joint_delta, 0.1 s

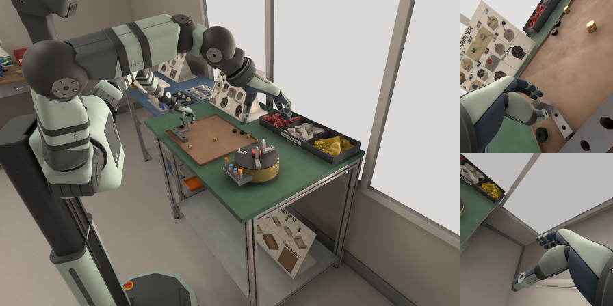R joints 168 24 26 92 45 -36 -29, 525 -248 458, 0 0 -100, 100 0 0, 81, tips 13 -10 103, 18 89 104, 3 89 105, -11 90 102. L joints 130 58 -39 79 -31 -5 -40, 389 628 49, 1 -1 -100, -97 -24 0, 26, tips 13 -20 104, 20 -59 105, 5 -59 105, -8 -34 55. Torso joints 797. Base. Camera 324 -831 762, 16 83 -54, 97 -24 -7

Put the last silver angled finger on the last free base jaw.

L499498501501503501501500t500501500i500500500r500500500 B500500500
